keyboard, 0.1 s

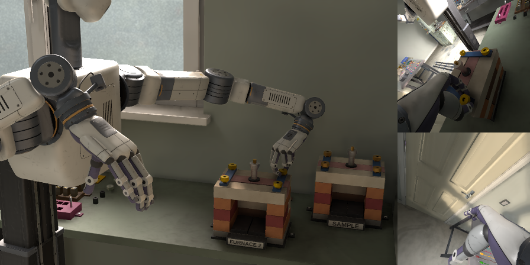R -137 404 939, 0 100 0, 91 0 -41, 96, tips 15 -12 123, 21 106 124, 4 106 125, -13 107 122, -28 104 102. L 275 693 1807, -1 100 0, 81 1 59, 21, tips 21 -28 124, 25 -61 124, 7 -67 125, -10 -43 56, -22 -42 51. Base. Camera 896, 0 30 95, 100 0 0

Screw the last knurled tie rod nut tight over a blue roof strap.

L> z20 thumb -2 3 0 index 0 -5 0 ring 0 3 2 little 0 3 3
